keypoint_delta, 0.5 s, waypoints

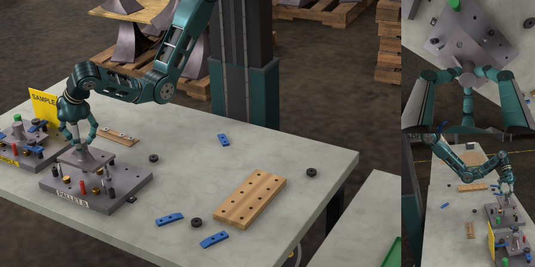R -428 915 1492, 1 100 0, 92 -1 -40, 30, tips 0 -23 151, 19 11 150, -21 12 151. Base. Camera 1080, -4 52 85, 100 8 0

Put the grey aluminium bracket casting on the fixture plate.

R501516500513500494486501507t500517492i478487487m525486486
